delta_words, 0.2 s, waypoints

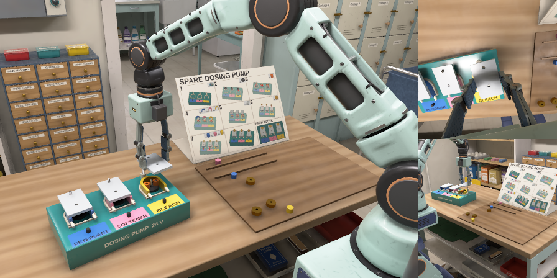R -134 485 807, 1 100 -1, 78 0 63, 57. Base. Camera 635, 1 46 89, 100 -3 0

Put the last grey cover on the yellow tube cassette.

R left 17 down 15 near 6 cw 4 tipleft 1 close 10 B500500500
